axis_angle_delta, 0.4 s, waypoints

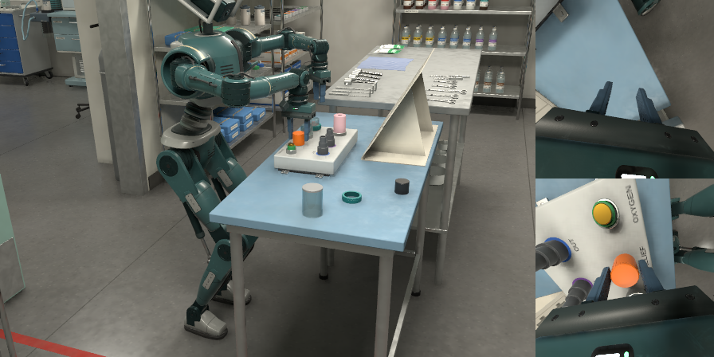R 417 -102 86, 0 0 -100, -100 6 0, 48. L 360 318 115, 0 -1 -100, -71 71 -1, 43. Base. Camera 1050 -1914 728, -36 85 -38, 93 38 -3

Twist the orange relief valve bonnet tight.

right position: 0.0 0.0 0.0; rotation: 0.00 0.00 1.00 29.2
left position: 0.0 0.0 0.0
